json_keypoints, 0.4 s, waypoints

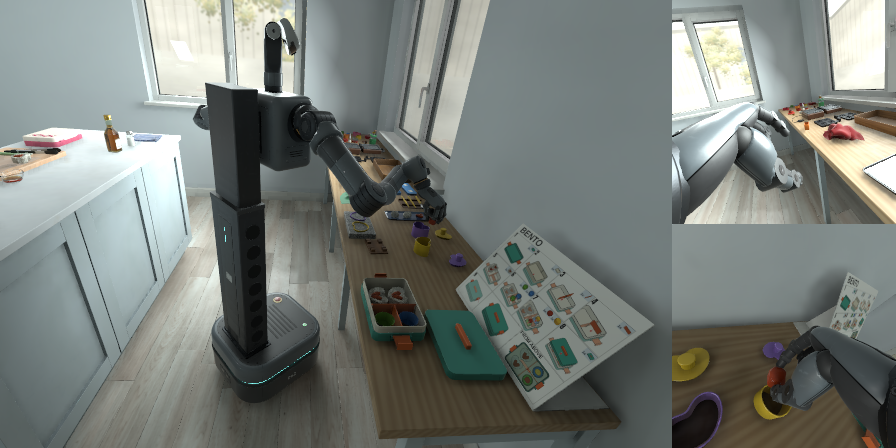R 456 -499 136, 11 0 -99, -1 -100 0, 14, tips 17 25 123, 25 66 125, 6 44 72, -13 40 65. L 490 379 205, 67 -1 -74, -53 -70 -47, 37, tips 17 -9 124, 27 -83 125, 6 -44 74, -13 -40 67. Base. Camera -632 -1016 669, 64 61 -46, 72 -69 8
{"right": {"points": [442.5, -499.3, 255.4, 455.9, -482.2, 136.1, 455.6, -516.1, 136.1], "thumb": [16.6, 24.7, 123.1], "index": [25.2, 66.2, 125.1], "middle": [5.6, 43.9, 72.5], "ring": [-13.2, 40.3, 64.7]}, "left": {"points": [408.9, 380.0, 293.3, 474.7, 358.8, 191.1, 505.0, 399.1, 218.2], "thumb": [16.5, -9.5, 123.7], "index": [26.8, -82.6, 125.2], "middle": [5.6, -43.7, 74.4], "ring": [-13.1, -40.0, 66.6]}, "base": [0.0, 0.0, 0.000]}

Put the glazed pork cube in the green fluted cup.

{"right": {"points": [442.3, -499.2, 255.5, 455.7, -483.6, 136.2, 455.4, -514.8, 136.2], "thumb": [16.8, 26.5, 122.8], "index": [25.4, 64.5, 124.3], "middle": [5.6, 43.8, 73.0], "ring": [-13.1, 40.4, 64.6]}, "left": {"points": [408.6, 379.9, 293.4, 474.5, 358.8, 191.3, 504.7, 399.0, 218.4], "thumb": [16.4, -9.4, 123.7], "index": [26.6, -82.8, 125.2], "middle": [5.6, -43.7, 74.5], "ring": [-13.1, -40.0, 66.1]}, "base": [0.1, 0.0, -0.248]}
